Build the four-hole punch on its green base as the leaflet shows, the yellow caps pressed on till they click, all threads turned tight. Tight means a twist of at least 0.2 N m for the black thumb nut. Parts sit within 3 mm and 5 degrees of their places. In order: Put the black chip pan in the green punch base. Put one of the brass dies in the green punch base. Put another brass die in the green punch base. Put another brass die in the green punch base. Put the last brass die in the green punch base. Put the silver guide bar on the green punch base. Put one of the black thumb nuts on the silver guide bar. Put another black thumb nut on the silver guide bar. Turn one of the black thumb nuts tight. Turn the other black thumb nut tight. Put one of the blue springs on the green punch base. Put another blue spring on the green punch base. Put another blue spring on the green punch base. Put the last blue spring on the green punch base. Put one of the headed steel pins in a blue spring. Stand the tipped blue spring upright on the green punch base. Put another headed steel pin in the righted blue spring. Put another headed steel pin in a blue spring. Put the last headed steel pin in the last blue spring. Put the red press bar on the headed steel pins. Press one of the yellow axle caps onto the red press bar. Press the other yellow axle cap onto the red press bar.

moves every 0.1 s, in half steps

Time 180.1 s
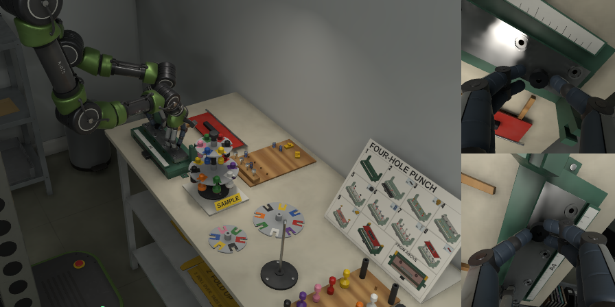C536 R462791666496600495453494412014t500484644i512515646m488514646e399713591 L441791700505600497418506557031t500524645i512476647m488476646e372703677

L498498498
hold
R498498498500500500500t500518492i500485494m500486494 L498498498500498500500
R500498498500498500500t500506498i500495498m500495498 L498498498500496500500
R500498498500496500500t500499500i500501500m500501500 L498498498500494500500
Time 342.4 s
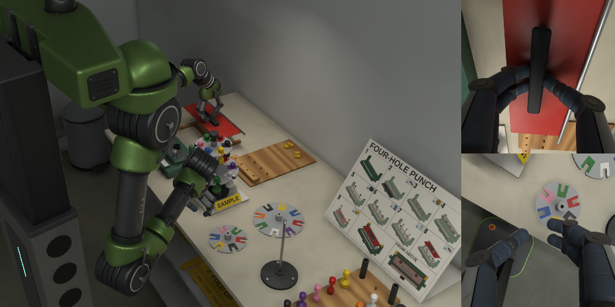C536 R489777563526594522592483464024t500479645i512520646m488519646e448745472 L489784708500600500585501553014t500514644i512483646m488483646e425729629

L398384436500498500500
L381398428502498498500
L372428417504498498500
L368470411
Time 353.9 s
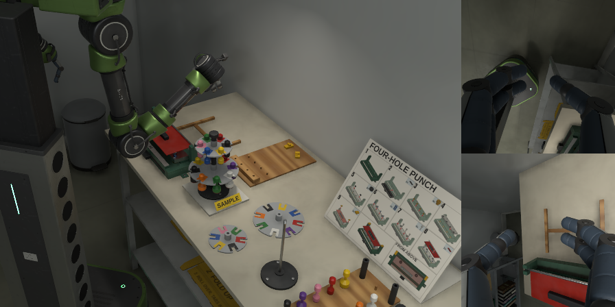C536 R491742703514577563550549429060t500461645i512538646m488538646e429749614 L331768740500600500579500561030t500524645i512477647m488477647e315748650

hold
hold
hold
R517514490496508502500 L530496493500506500500
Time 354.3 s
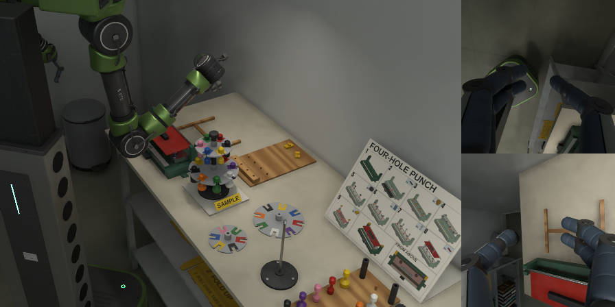C536 R491742703514577563550549429060t500461645i512538646m488538646e429749614 L331769740500600500579500561030t500524645i512477647m488477647e315748651

R541530484490516505500 L565492486502514502500
R570552478481528512500 L611488478504528506500
R592566474473538516500 L640486476507542509500
R606574475468546521500 L660482472509556515500
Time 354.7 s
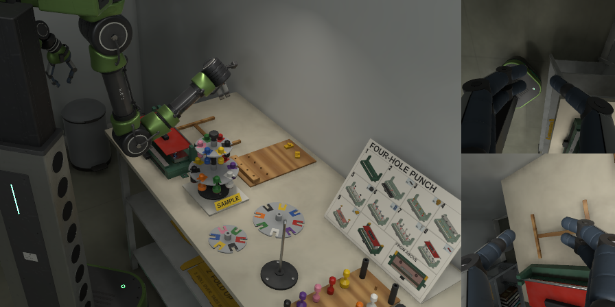C536 R502750700517583552536544418060t500461645i512538646m488538646e432749615 L347767738496600503588502548030t500524645i512477647m488477647e317748651

R614576476464552525500 L668480470512568519500
R619576478460556528500 L670478465514578523500
R619574478461560531500 L670476465516584525500
R619574478461564531500 L669474461518590525500
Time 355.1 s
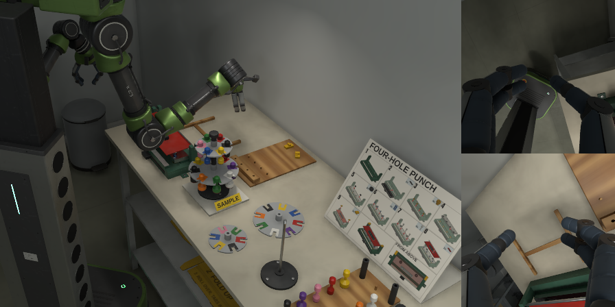C536 R521763696515595529503529404060t500461645i512538646m488538646e442747621 L373764733486598514599512510030t500524645i512477647m488477647e325746655

R619574478461568531500 L669472459520592522500
R621574480462570529500 L667470458520592520500
R621574480466572529500 L665470458519592516500
R619576480470572525500 L663470456519590512500
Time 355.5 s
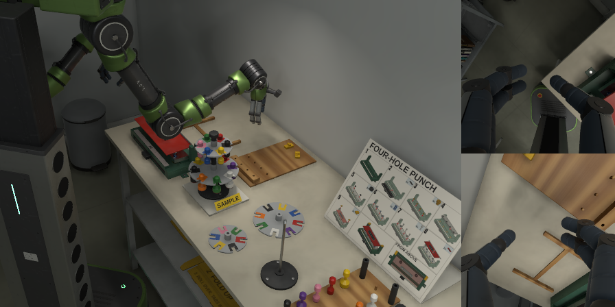C536 R539775693504600506464507407060t500461645i512538646m488538646e456741629 L399759727486594531590525464030t500524645i512477647m488477647e337743660

R617576478476568520500 L663472456517586509500
R614578476483562513500 L663472456514582503500
R612574474491554507500 L659474460510574499500
R600564475498542500500 L640476468506560496500
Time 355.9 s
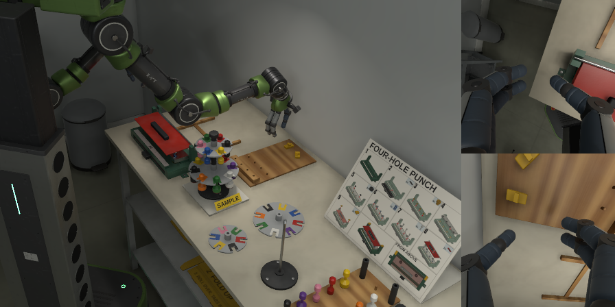C536 R558788689496600496436494424060t500461645i512538646m488538646e471732636 L425755722500591542566531432030t500524645i512477647m488477647e350738662

R584548479504530498500 L612480476501546494500
R553528485506518496500 L571486484499528494500
R527512492 L535490491
L510494497500506496500
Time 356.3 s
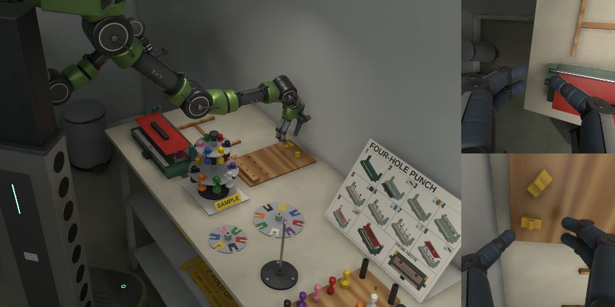C536 R567793687496600498428496431060t500461645i512538646m488538646e478726637 L437754719508591541555530422030t500524645i512477647m488477647e358733664

L500496498
hold
hold
R498516498
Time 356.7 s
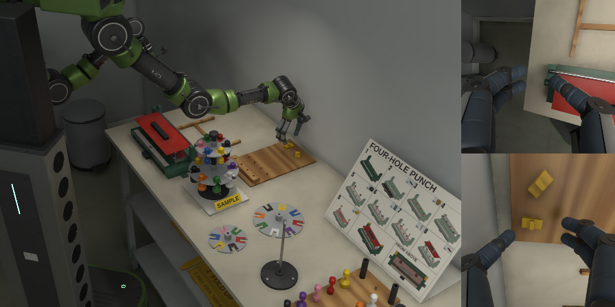C536 R567793687497600499428497431060t500461645i512538646m488538646e478726637 L438753719509591541555530422030t500524645i512477647m488477647e358733664

R498532498
R496546498
R496550500
R498544500
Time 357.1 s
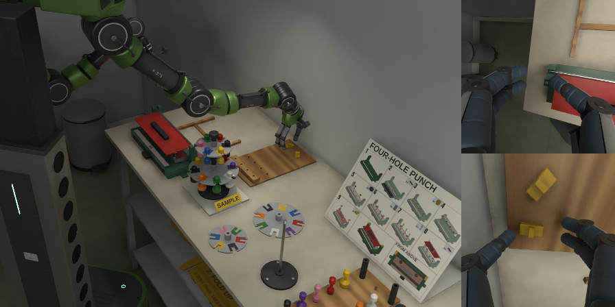C536 R567800687497600499428497431060t500461645i512538646m488538646e480724638 L438753719509591541555530422030t500524645i512477647m488477647e358733664

R498534498
R498522498
hold
R498504498
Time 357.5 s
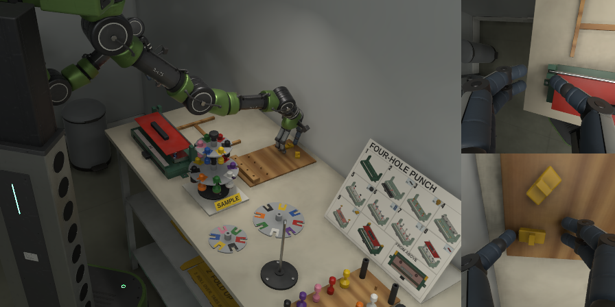C536 R567804687497600499428497431059t500462645i512538646m488538646e481723638 L438753719509591541555530422030t500524645i512477647m488477647e358733664

hold
hold
R496502498498500500500
hold
hold
